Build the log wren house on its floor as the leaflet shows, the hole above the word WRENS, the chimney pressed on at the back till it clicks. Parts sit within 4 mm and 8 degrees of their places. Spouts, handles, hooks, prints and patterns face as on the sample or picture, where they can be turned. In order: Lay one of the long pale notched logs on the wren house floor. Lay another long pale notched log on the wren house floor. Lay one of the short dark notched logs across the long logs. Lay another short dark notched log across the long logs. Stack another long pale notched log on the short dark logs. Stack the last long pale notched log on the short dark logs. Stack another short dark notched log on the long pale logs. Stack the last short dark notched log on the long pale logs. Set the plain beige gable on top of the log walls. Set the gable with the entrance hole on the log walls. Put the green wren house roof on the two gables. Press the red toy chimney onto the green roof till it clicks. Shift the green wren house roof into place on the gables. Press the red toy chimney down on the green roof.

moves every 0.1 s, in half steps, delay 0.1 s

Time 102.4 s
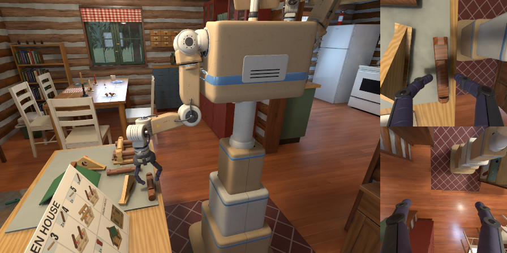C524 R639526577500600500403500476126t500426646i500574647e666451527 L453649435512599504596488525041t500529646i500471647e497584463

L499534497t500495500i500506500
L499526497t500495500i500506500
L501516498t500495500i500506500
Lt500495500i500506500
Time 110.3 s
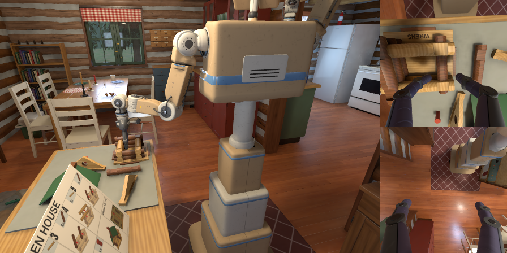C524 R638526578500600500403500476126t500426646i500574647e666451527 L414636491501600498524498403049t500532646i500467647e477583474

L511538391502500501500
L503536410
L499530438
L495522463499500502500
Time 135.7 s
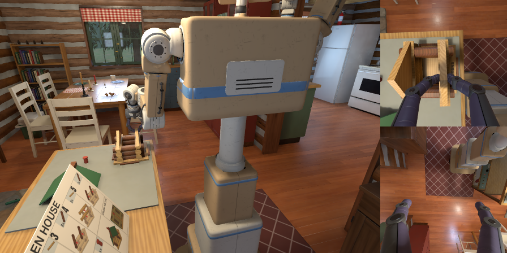C524 R616526531500600500403500476126t500426646i500574647e643451480 L423624514493596525597500524007t500512645i500488646e460582447

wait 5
Lt500488495i500517492
L498502499t500499500i500501500
Lt500502500i500498500
Lt500504500i500497500
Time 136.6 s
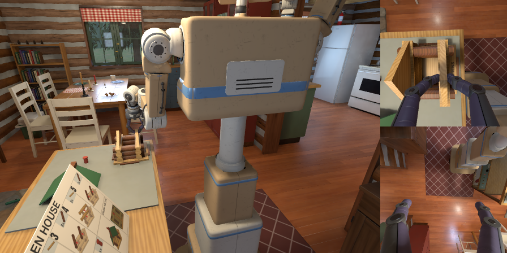C524 R616526531500600500403500476126t500426646i500574647e643451480 L423625513493596525597501525010t500513646i500487647e461582447

Lt500511500i500490500
L499500497t500517500i500483500
L499492497t500512500i500487500
L499480497t500505500i500493500
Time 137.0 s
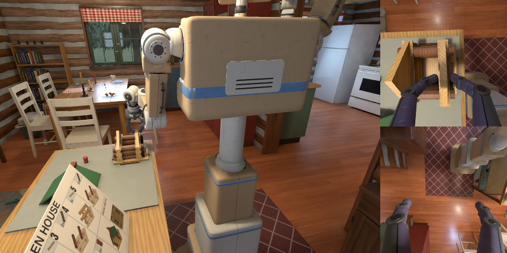C524 R616526531500600500403500476126t500426646i500574647e643451480 L423625513493596525597501525029t500524646i500478647e461582447

L499462497i500499500
L500450493498502499500
L496460481496502500500
L493484467491500499500
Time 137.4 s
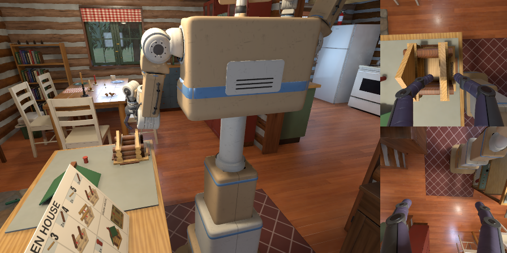C524 R616526531500600500403500476126t500426646i500574647e643451480 L423616513493597525597501524041t500529646i500472647e451581444

L480510449489500498500
L464526434488500500500
L446534420487500499500
L434532415486500500500
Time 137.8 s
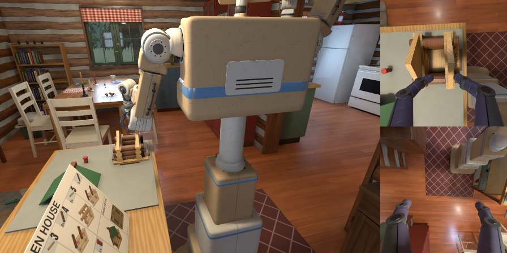C524 R616526531500600500403500476126t500426646i500574647e643451480 L419617504493598518597502524041t500529646i500472647e449581439

L424530408486502500500
L419528408486502500500
L417526407485500497500
L418524405485500497500
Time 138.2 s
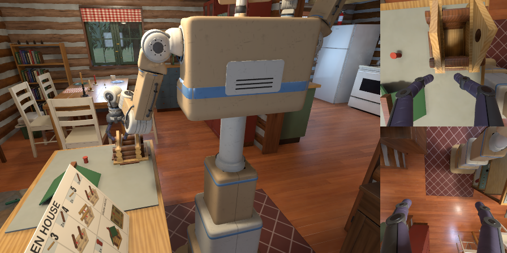C524 R615526531500600500403500476126t500426646i500574647e643451480 L404623486494599509597504523041t500529646i500472647e448581434

L425518406485502497500
L425516402483502496500
L426514400480500494500
L427512399479500491500
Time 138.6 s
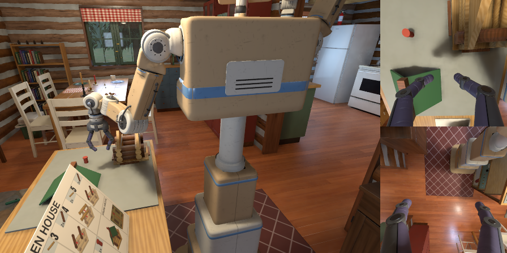C524 R615526531500600500403500476126t500426646i500574647e643451480 L389627466497600499598503522041t500529646i500472647e443579432

L430506402479500491500
L432504409480500494500
L438502420479500496500
L450502437481502497500
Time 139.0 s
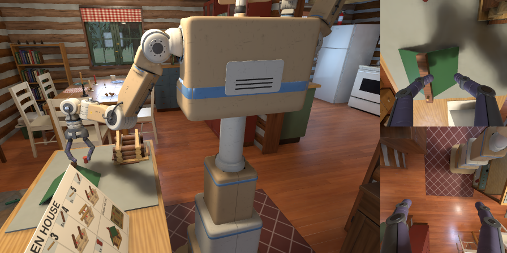C524 R615526531500600500403500476126t500426646i500574647e643451480 L374629446504599485598500521041t500529646i500472647e432574431

L465504458487502499500
L480508475493500500500
L492506490
hold
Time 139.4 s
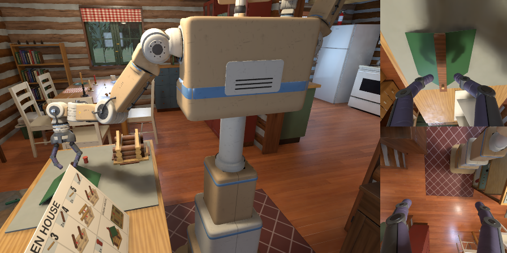C524 R615526531500600500403500476126t500426646i500574647e643451480 L366629436506597475598499521041t500529646i500472647e425569432

hold
hold
hold
L502512497t500495500i500505500
L502524497
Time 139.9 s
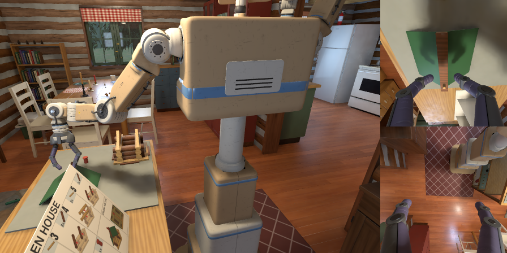C524 R615526531500600500403500476126t500426646i500574647e643451480 L366630436506597475598500521041t500529646i500472647e425569432

L501532498499502502500t500495500i500505500
L503534499t500495500i500505500
L503532499500500500500t500495500i500505500
L503526499t500495500i500505500
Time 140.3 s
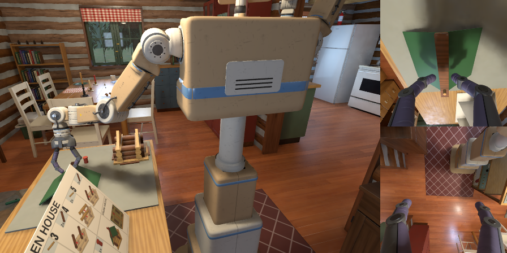C524 R615526531500600500403500476126t500426646i500574647e643451480 L366636436505597474598500520027t500522646i500478647e426569435

L501514498t500495500i500505500
Lt500495500i500505500
Lt500499500i500501500
Lt500492497i500513495
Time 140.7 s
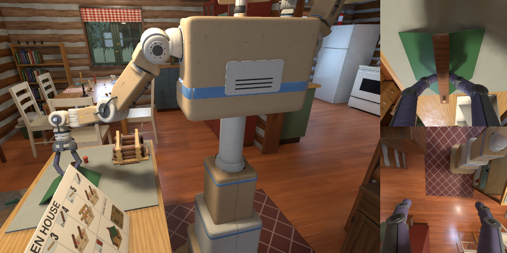C524 R615526531500600500403500476126t500426646i500574647e643451480 L366638436505597475598500521019t500517646i500482647e426568435

Lt500483492i500526487
Lt500477488i500534481
Lt500478489i500533482
Lt500478489
L501498498
L501490498
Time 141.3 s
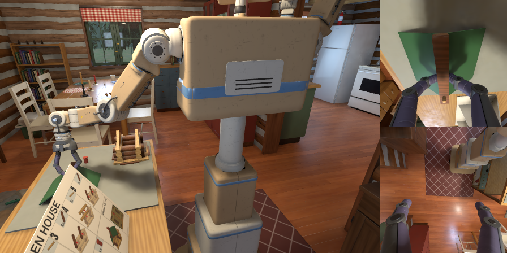C524 R615526531500600500403500476126t500426646i500574647e643451480 L366638436505597475598500521015t500516645i500483646e426569435

L500480500500502500500
L504470512500508500500
L511466531500516500500
L519464552500528500500
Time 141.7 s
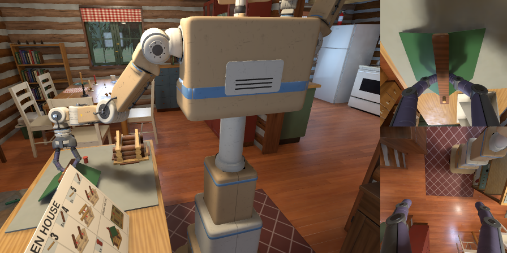C524 R615526531500600500403500476126t500426646i500574647e643451480 L367633439504597474599500515015t500516645i500483646e427570434

L524460570500538500500
L528454587500548500500
L530450598500554500500
L531450603502556501500
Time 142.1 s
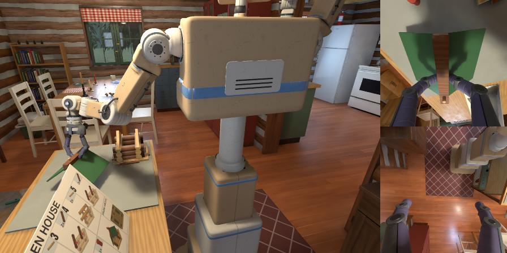C524 R615526531500600500403500476126t500426646i500574647e643451480 L371624456495596474599501483015t500515645i500483646e429571434

L533450607502556501500
L536454606502556501500
L541456610503558502500
L548464607503558502500
